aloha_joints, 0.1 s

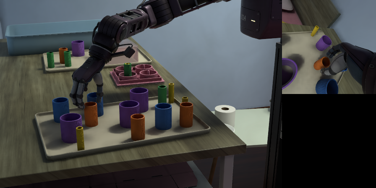R joints 72 2 -76 57 50 -58 29, 626 102 70, 0 0 -100, 88 47 0, 45, tips 13 10 105, 20 68 106, 5 67 105, -9 34 56, -18 33 50. Torso joints 633. Base. Camera 745 1162 475, -22 -91 -34, -97 24 -2
[1.255, 0.037, -1.320, 1.001, 0.878, -1.016, 0.509, 0.55, 0.013, 0.010, 0.105, 0.020, 0.068, 0.106, 0.005, 0.067, 0.105, -0.009, 0.034, 0.056, -0.018, 0.033, 0.050, 0.633, 0.000, 0.000, 0.000]

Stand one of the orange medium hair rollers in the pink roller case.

[1.239, 0.032, -1.325, 0.988, 0.867, -0.997, 0.507, 0.46, 0.013, 0.014, 0.105, 0.020, 0.063, 0.106, 0.005, 0.062, 0.105, -0.009, 0.033, 0.055, -0.017, 0.033, 0.049, 0.633, 0.000, 0.000, 0.000]
